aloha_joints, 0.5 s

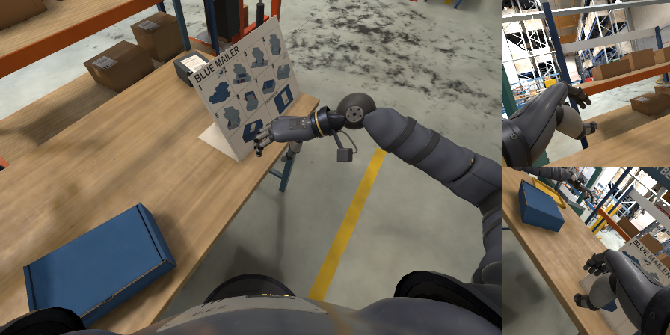R joints 43 51 -53 113 93 -51 -37, 457 -92 958, 6 28 -96, 19 94 29, 53, tips 15 13 124, 21 81 125, 4 81 125, -12 82 121, -27 84 110. L joints -9 33 46 98 51 -29 5, 483 658 1018, 77 11 -62, -47 -56 -68, 35, tips 15 -22 125, 24 -72 126, 6 -72 126, -10 -40 66, -22 -39 60. Torso joints 730. Base. Head -5 57. Camera 120 -6 1428, 54 -5 -84, -9 -100 0
[-0.161, 0.574, 0.795, 1.703, 0.892, -0.499, 0.085, 0.37, 0.015, -0.022, 0.125, 0.024, -0.072, 0.126, 0.006, -0.072, 0.126, -0.010, -0.040, 0.066, -0.022, -0.039, 0.060, 0.752, 0.897, -0.918, 1.968, 1.625, -0.898, -0.643, 0.55, 0.015, 0.013, 0.124, 0.021, 0.081, 0.125, 0.004, 0.081, 0.125, -0.012, 0.082, 0.121, -0.027, 0.084, 0.110, 0.730, 0.000, 0.000, 0.000, -0.087, 0.997]

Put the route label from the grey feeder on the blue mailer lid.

[-0.162, 0.573, 0.796, 1.705, 0.892, -0.499, 0.085, 0.36, 0.015, -0.022, 0.125, 0.024, -0.072, 0.126, 0.006, -0.072, 0.126, -0.010, -0.040, 0.066, -0.021, -0.039, 0.060, 0.752, 0.898, -0.918, 1.969, 1.625, -0.898, -0.643, 0.55, 0.015, 0.012, 0.124, 0.021, 0.081, 0.125, 0.004, 0.081, 0.125, -0.012, 0.082, 0.121, -0.027, 0.084, 0.110, 0.730, 0.003, 0.000, -0.022, -0.086, 0.997]
